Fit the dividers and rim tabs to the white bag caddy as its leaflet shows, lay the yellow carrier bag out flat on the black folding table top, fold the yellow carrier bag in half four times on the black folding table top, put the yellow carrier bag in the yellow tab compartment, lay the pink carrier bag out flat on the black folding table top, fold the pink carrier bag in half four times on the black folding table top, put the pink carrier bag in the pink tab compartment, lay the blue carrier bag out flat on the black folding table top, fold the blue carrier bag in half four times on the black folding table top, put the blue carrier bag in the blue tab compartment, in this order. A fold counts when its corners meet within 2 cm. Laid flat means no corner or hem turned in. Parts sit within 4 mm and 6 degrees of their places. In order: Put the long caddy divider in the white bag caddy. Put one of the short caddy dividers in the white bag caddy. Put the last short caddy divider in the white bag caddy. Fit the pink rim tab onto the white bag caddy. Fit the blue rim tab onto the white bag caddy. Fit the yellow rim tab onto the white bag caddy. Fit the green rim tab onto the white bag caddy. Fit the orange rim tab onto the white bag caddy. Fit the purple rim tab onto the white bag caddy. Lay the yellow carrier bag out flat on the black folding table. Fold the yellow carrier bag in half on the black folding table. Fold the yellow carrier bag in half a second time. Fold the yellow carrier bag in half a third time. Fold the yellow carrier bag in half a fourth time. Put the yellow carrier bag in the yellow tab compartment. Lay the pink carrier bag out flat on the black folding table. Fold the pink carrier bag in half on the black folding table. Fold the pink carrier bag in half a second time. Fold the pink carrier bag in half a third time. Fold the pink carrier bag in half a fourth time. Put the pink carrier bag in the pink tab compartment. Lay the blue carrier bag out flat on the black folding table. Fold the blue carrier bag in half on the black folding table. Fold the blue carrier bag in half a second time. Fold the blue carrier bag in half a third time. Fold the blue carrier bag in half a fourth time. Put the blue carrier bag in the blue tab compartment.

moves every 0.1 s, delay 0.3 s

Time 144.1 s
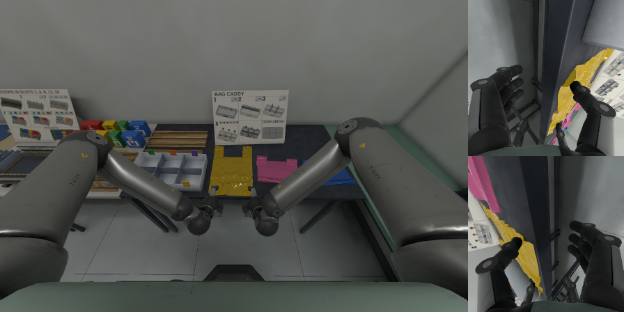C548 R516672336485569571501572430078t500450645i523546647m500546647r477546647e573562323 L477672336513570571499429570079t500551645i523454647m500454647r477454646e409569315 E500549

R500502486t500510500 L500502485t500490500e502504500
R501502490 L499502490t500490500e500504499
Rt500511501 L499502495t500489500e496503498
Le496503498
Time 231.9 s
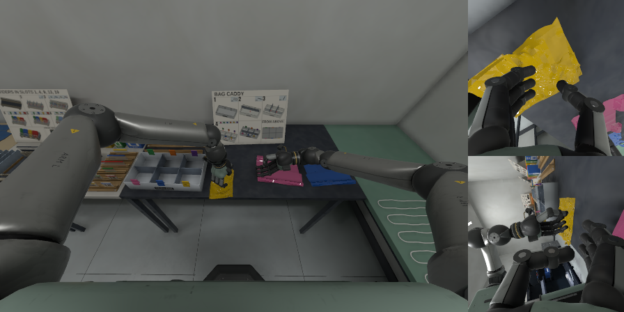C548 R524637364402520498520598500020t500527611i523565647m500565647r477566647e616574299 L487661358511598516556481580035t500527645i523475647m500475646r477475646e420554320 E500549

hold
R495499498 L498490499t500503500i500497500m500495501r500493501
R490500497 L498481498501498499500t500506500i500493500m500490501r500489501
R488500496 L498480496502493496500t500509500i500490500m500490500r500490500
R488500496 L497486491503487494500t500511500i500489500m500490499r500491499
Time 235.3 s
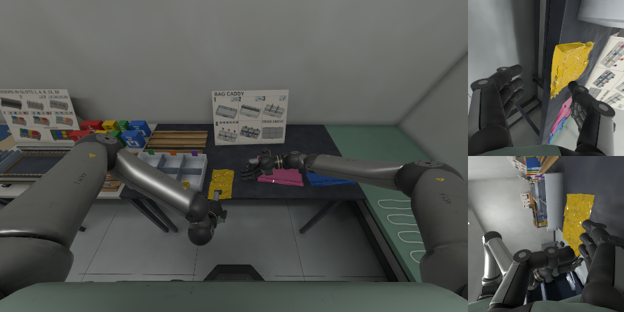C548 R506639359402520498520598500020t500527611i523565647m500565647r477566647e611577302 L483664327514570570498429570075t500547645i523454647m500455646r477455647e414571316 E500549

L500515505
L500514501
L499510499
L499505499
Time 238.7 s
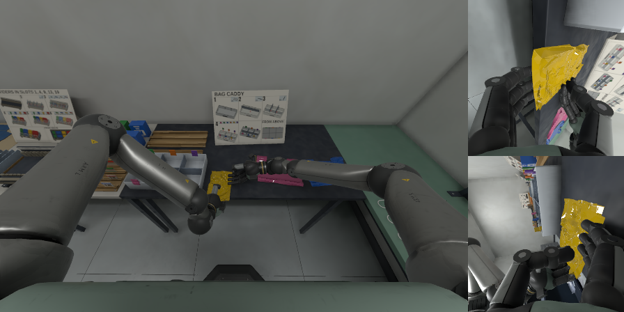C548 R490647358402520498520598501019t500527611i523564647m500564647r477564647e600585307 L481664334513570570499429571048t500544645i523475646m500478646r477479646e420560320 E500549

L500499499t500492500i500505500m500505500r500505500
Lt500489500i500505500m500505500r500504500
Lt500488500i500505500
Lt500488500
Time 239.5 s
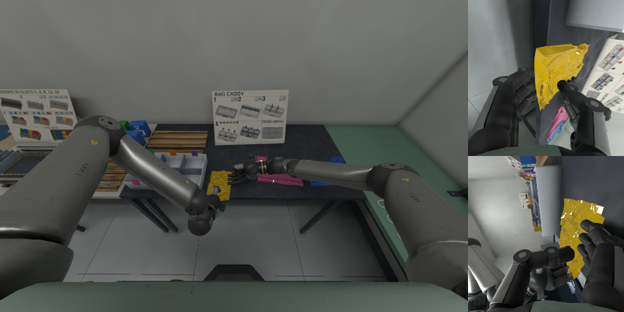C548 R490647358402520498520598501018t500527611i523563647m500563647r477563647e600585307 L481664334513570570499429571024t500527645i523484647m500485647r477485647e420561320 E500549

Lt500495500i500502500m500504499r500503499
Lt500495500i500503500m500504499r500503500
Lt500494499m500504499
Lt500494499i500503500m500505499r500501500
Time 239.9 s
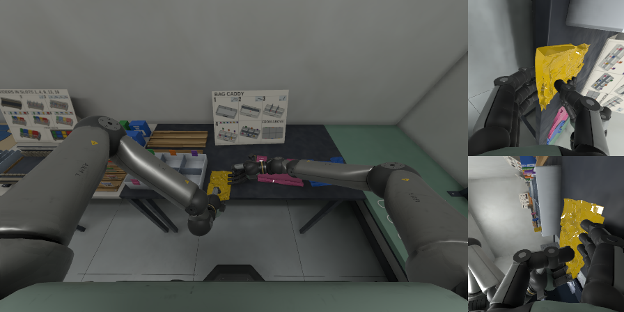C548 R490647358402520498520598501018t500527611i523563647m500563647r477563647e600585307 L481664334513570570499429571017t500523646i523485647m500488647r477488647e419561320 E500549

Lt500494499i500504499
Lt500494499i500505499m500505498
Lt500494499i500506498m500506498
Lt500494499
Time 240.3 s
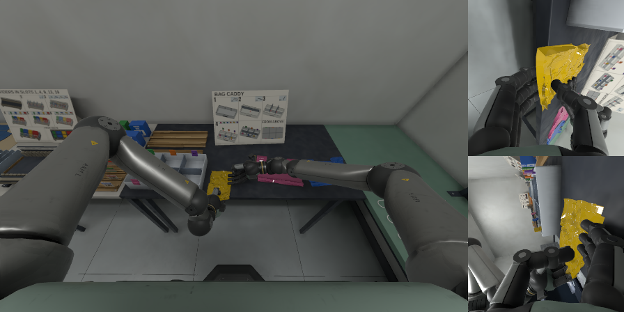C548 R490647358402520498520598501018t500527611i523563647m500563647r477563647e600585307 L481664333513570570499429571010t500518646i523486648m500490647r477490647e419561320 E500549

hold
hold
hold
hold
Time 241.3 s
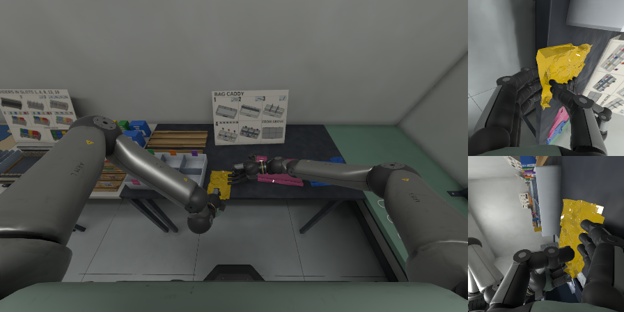C548 R490647358402520498520598501018t500527611i523563647m500563647r477563647e600585307 L481663333513572568499432573001t500510645i523488647m500491647r477491646e417561319 E500549

L500487507488500500500
L500488507487500500500
L500488508486500500500
L500489510485500500500
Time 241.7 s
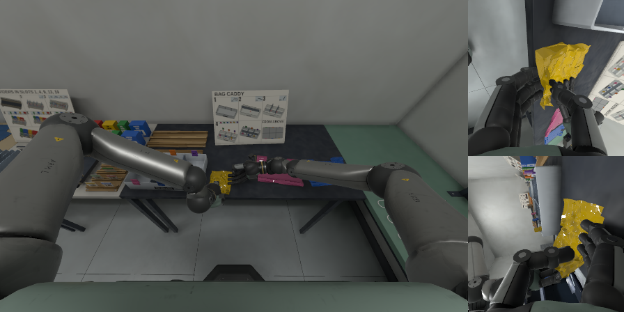C548 R490647358402520498520598500018t500527611i523563647m500563647r477563647e600585307 L481657336513584553498447585000t500509644i523488647m500492646r477491646e408557316 E500549

L500490511484500500500
L500491511484500500500
L501491512484500500500
L501494512485500500500
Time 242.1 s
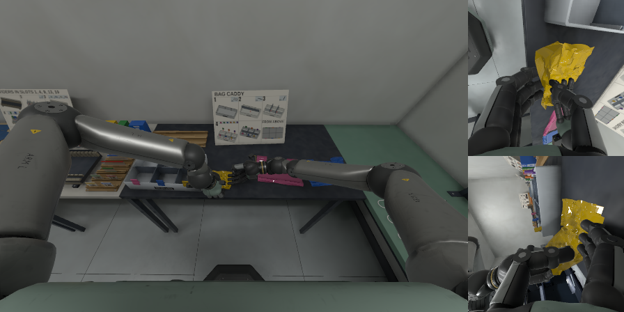C548 R490647358402520498520598501018t500527611i523563647m500563647r477563647e600585307 L481653340514592536498464593000t500509645i523488647m500492646r477491646e405550315 E500549

L500495512487500500500
L501496511489500500500
L500496512490500500500
L500498512490500500500
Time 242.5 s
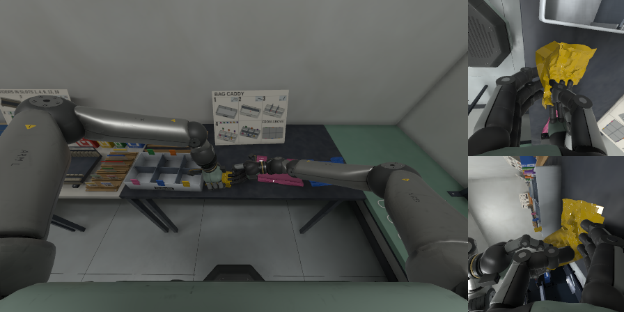C548 R490647358402520498520598500018t500527611i523563647m500563647r477563647e600585307 L481650345514598511498489599000t500509645i523488647m500492646r477491646e407547316 E500549

L500498513490500500500
L501499512490500500500
L500500511491500500500
L500502512492500500500
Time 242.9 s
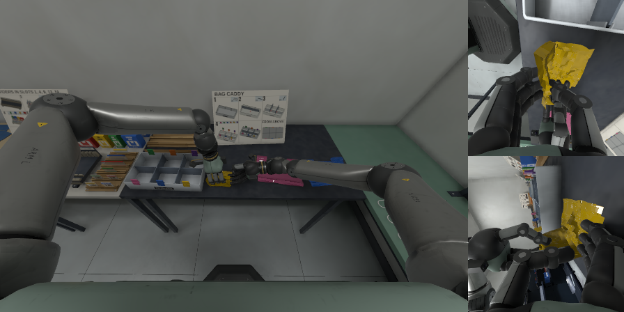C548 R490647358402520498520598501018t500527611i523563647m500563647r477563647e600585307 L481648350514599495498506600000t500509645i523488647m500492646r477491646e412547318 E500549

L500504512493500500500
L501505511494500500500
L500506510494500500500
L500507509494500500500
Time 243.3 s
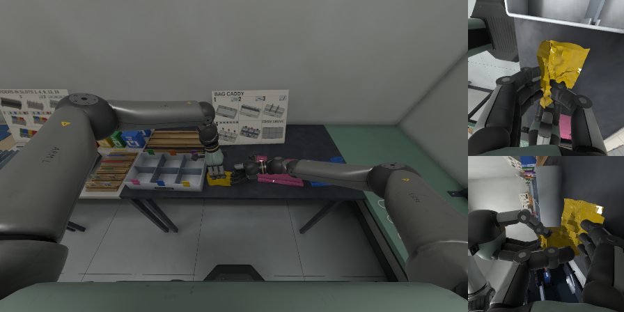C548 R490647358402520498520598501018t500527611i523563647m500563647r477563647e600585306 L482649356515597481498519598000t500509645i523488647m500492646r477491646e421548320 E500549

L500508508495500500500
L500508507496500500500
L500507507497500500500
L500508506498500500500
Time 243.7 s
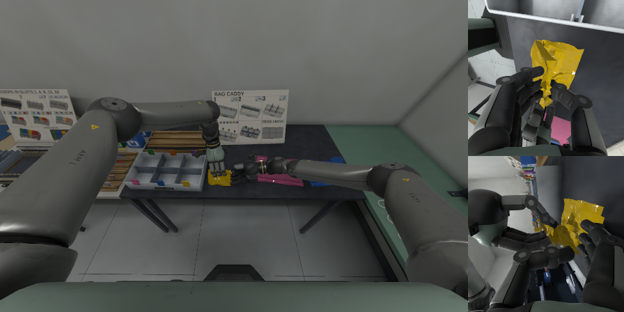C548 R490647358402520498520598501018t500527611i523563647m500563647r477563647e600584306 L482652360515595472498528596000t500509645i523488647m500492646r477491646e432551322 E500549

L500509505498500500500
L499510504498500500500e528514498
L500509503e524513496
L499505502e515509497
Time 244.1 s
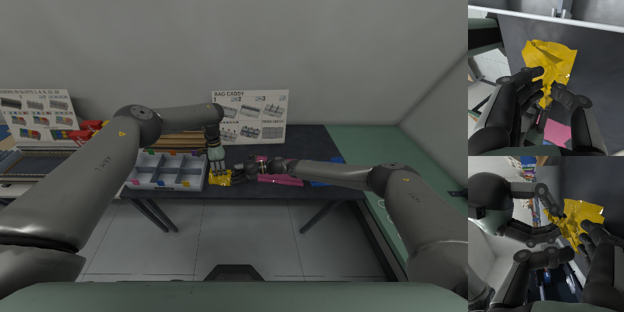C548 R490647358402520498520598501018t500527611i523563647m500563647r477563647e600585306 L482656364515593467498533594000t500509645i523488647m500492647r477491646e442556323 E500549

Le507504499
L498499498500500500500e503502500
Le503502500
L499499498
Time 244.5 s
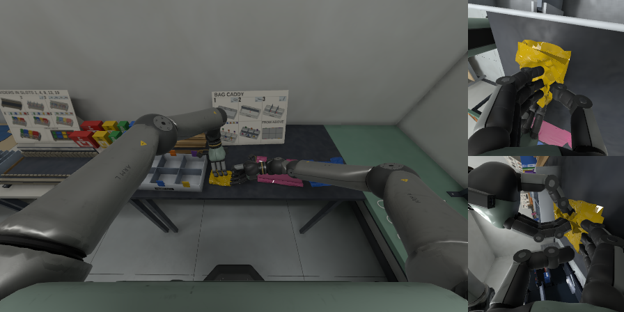C548 R490648358402520498520598501018t500527611i523563647m500563647r477563647e600585306 L482660365515593466499535594001t500509645i523488647m500491647r477490647e451561321 E500549

hold
hold
L499498502501500501500t500504500m500497500r500498500
L499497507503500502500t500509500i500497500m500493499r500494500
L499497508504501502500t500514500i500493500m500488499r500491500
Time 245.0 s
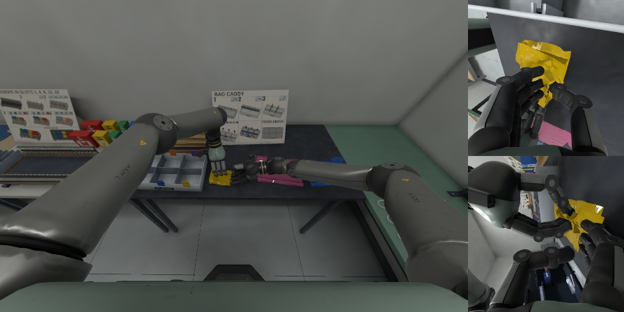C548 R490647358402520498520598501018t500527611i523563647m500563647r477563647e600585306 L482659365515593466499535594001t500509645i523488647m500491647r477490647e451560322 E500549

L499498507505501502500t500513500i500490500m500488500r500489500
L499499507507500502500t500512500i500489500m500489500r500489500
L498499507509500502500t500507500r500492500
L497500507511501502500m500496500
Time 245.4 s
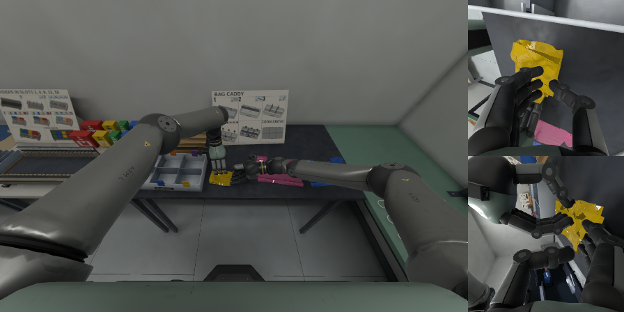C548 R490647358402520498520598501018t500527611i523563647m500563647r477563647e600585306 L482658368513594469498532595013t500516645i523486647m500486646r477486646e453560321 E500549

L497501506512501502500
L498501503512500502500
L499501501512500501500
L499502500511500501500
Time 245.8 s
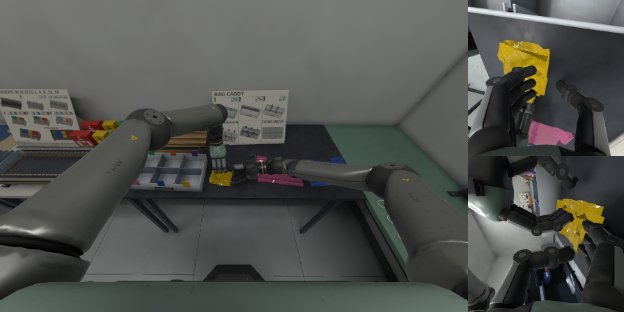C548 R490647358402520498520598501018t500527611i523563647m500563647r477563647e600585306 L481659373509598481498519598034t500526645i523476647m500475646r477475647e446557322 E500549

L499503499510500501500
L500504498510500500500
L500504498509500500500
L500503498506500500500
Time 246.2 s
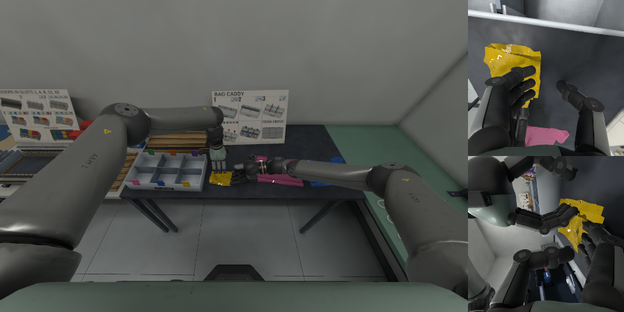C548 R490647358402520498520598501018t500527611i523563647m500563647r477563647e600585306 L481660374506600498498502600035t500527645i523475647m500475646r477475647e435554322 E500549

hold
L499502499i500499501
hold
Li500498501
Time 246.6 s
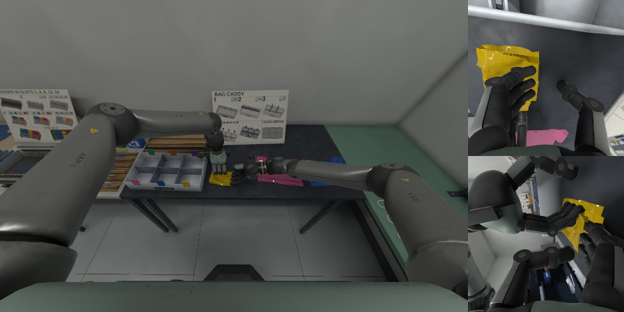C548 R490647358402520498520598501018t500527611i523563647m500563647r477563647e600585307 L481661375506599511498489599035t500527645i523475646m500475646r477475647e429554322 E500549

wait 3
R501497498
R503493498 Li500497501
R506493499 Li500497502
R510495500
R515497500
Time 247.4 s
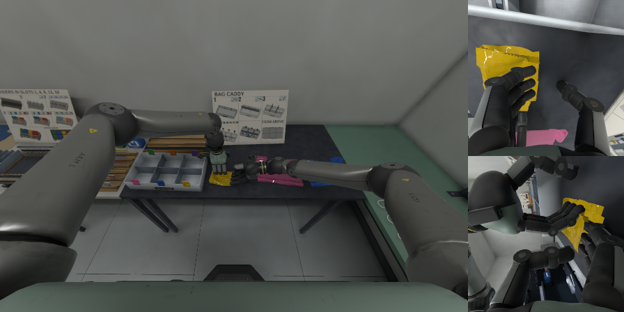C548 R490647358402520498520598501019t500527611i523564647m500564647r477564647e601584306 L481661375506599511498489599035t500527645i523475646m500475646r477475647e429554322 E500549

R518498499
R520497499
R520495499 L499500499
R521491499 L499492499
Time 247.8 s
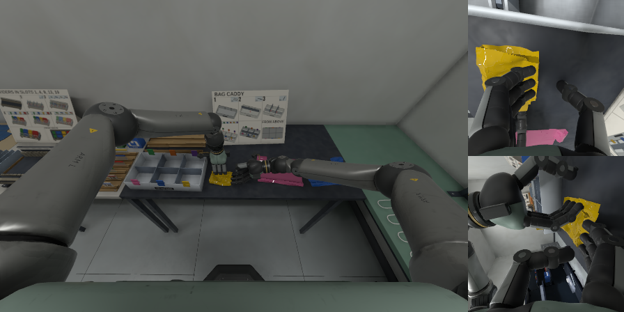C548 R495645358402520498520598500020t500527611i523565647m500565647r477566647e604582305 L481661375506599511498489599035t500527645i523475646m500475646r477475647e429554322 E500549

R522487499 L499483497500500500500e499487500
R523483499 L499482490502500501500i500500499
R521481499 L500489480504500502500i500501499
R513487499 L500494471505499503500i500502499
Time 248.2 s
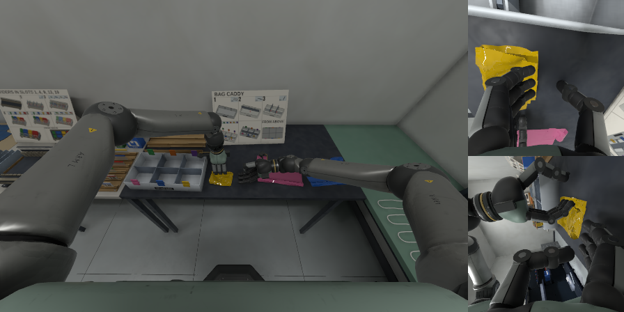C548 R504643358402520498520598500020t500527611i523565647m500565647r477566647e609580302 L481660374506599511498489599035t500527645i523473648m500475646r477475647e428553322 E500549

R503495499 L500497468505499503500
L500502477504500502500
L500507489
L500513496500500501500
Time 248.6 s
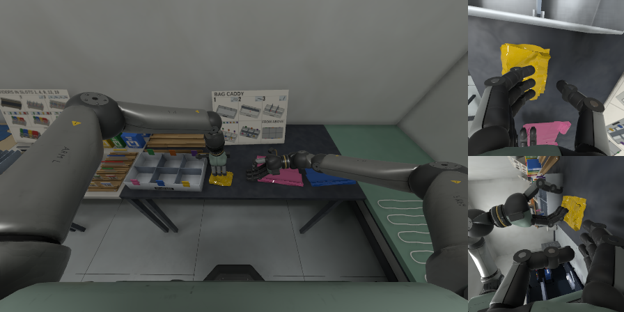C548 R512637358402520498520598501020t500527611i523565647m500565647r477566647e615575299 L481654367502599516498484599035t500527645i523474647m500475646r477475647e423548321 E500549

L499516498
L499511498
L499501499
L499490499
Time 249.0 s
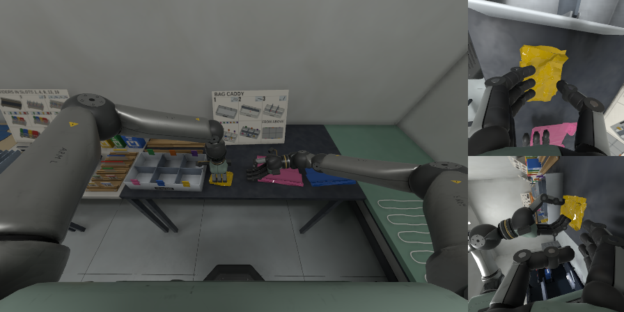C548 R513637358402520498520598500020t500527611i523565647m500565647r477566647e615575299 L482658361500598519498481598035t500527645i523474647m500475646r477475647e423549321 E500549

L500482500500501500500
L500486501500507500500
L500494501500513500500
L501498502500516500500
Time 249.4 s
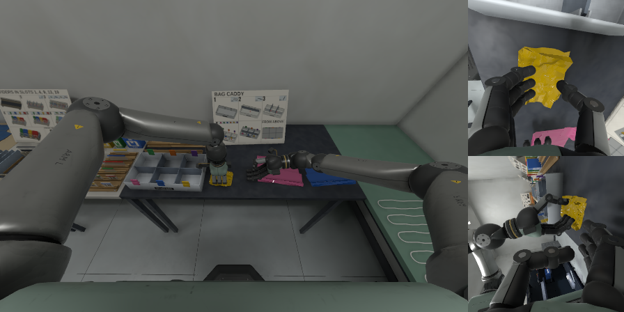C548 R513637358402520498520598500020t500527611i523565647m500565647r477566647e615575299 L482659361500598519498481598035t500527645i523475647m500475646r477475646e423550321 E500549

L502498504500517499500
L503498505500518499500e502493500
Re497498504 L504499505501519500500e504494500
L504499504501518500500
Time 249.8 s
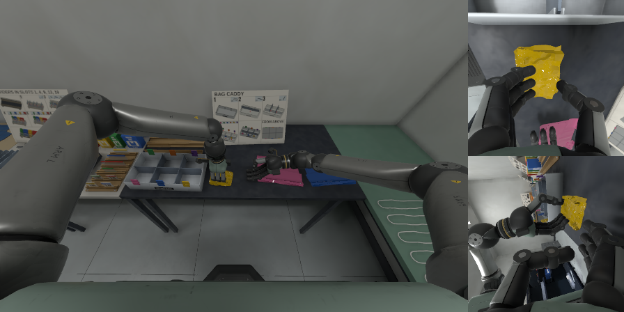C548 R513637358402520498520598500020t500527611i523565647m500565647r477566647e615575299 L482655362503598519515481597035t500527645i523475647m500475646r477475646e422547321 E500549

L503499504500518500500
L503498504500518500500
L503499503500517500500
L501500501500514500500
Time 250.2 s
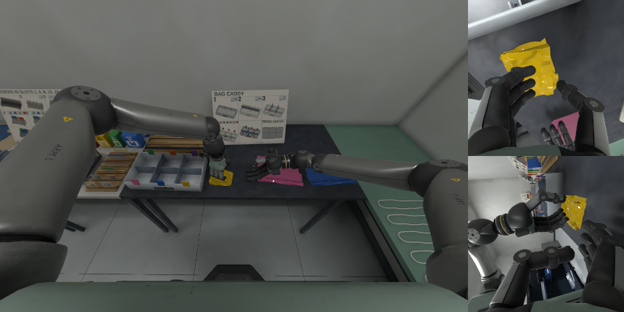C548 R513637358402520498520598500020t500527611i523565647m500565647r477566647e615573300 L484655364507598518538480591035t500527645i523475647m500475646r477475646e422544321 E500549

L500502500500510499500
L500506499500506499500
L499510499500504500500
L500513498500503500500
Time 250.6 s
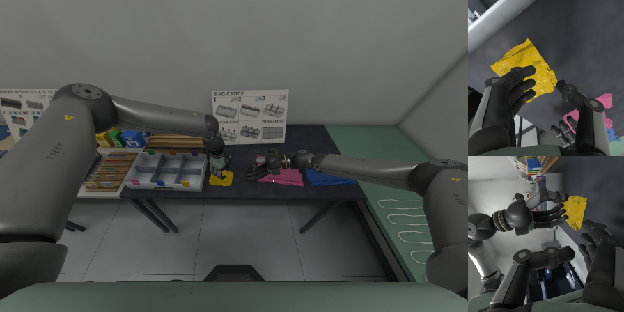C548 R512636358402520498520598500020t500527611i523565647m500565647r477566647e615574300 L486655366512598515562481576035t500527645i523475647m500475646r477475646e423543321 E500549

L500513498500502500500
L499508499
L499502499
hold
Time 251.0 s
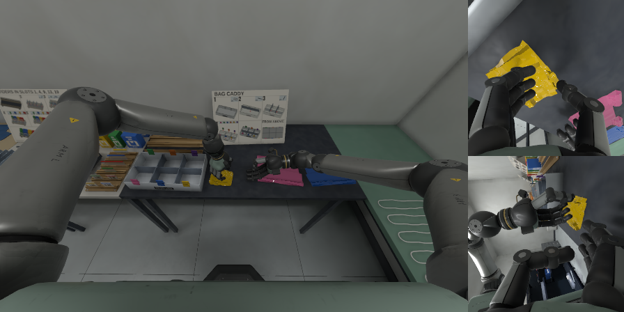C548 R513636358402520498520598500020t500527611i523565647m500565647r477566647e615574300 L486658366513598514567481572035t500527645i523475647m500475646r477475646e424546321 E500549

Li500499500m500499501r500499501
R496499500
R483500500 Lr500498501
R470500499 Li500498501
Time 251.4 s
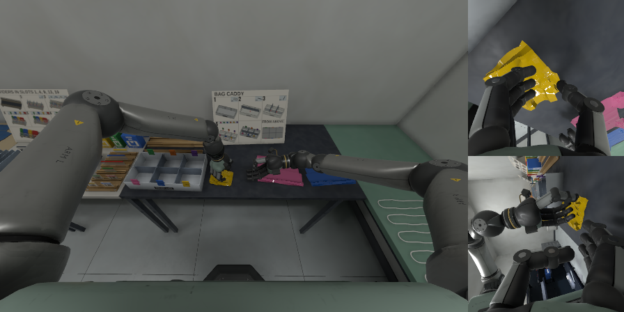C548 R513636358402520498520598500020t500527611i523565647m500565647r477566647e615574300 L486661366513598514568481571034t500527645i523475646m500475646r477475646e424547321 E500549

R466501499 L499502499
R469501500
R476502500 Lm500498501
R482504500 Lr500497501
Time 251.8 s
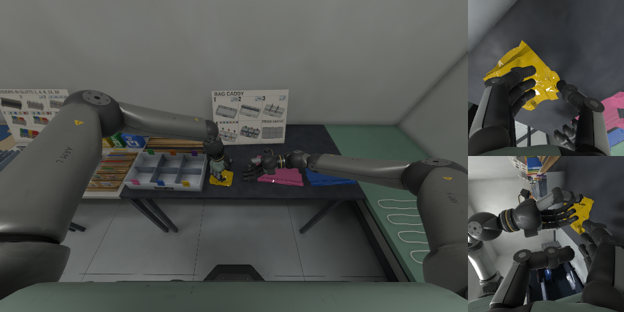C548 R506637358402520498520598500020t500527611i523565647m500565647r477566647e612575302 L486660366513598514568481571034t500527645i523475646m500475646r477475646e424547321 E500549

R488507500
R492508499
R495510500
R496511500
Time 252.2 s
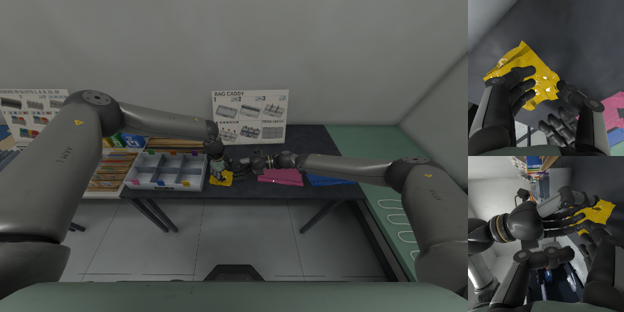C548 R496638359402520498520598500020t500527611i523565647m500565647r477566647e606578306 L486660366513598514568481571034t500527645i523475646m500475646r477475646e425547321 E500549

R498511499
R499510499
R499507500 Lm500498501r500497501
R500506500
